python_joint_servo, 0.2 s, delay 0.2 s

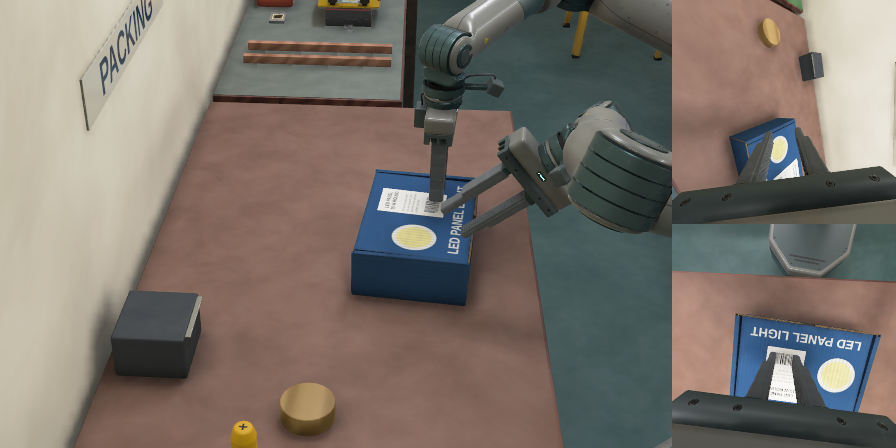R joints 113 19 -111 84 -67 80 -122, 661 -81 115, 0 0 -100, -2 100 0, 30. L joints 121 30 -109 134 58 -82 19, 609 112 182, 76 2 -65, 65 1 76, 40. Torso joints 530. Base. Camera 532 1480 1041, 16 -83 -54, -98 -19 0
right.servo_j([1.977, 0.336, -1.931, 1.466, -1.167, 1.402, -2.133])
right.gripper.move(0.030)
left.servo_j([2.112, 0.531, -1.911, 2.331, 1.013, -1.438, 0.331])
left.gripper.move(0.040)
torso.move(0.530)
base.move(0.000, 0.000, 0.000)

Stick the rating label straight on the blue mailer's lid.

right.servo_j([2.076, 0.517, -1.918, 1.590, -1.141, 1.486, -2.181])
right.gripper.move(0.033)
left.servo_j([2.111, 0.531, -1.912, 2.331, 1.011, -1.438, 0.332])
base.move(0.000, 0.000, -0.001)
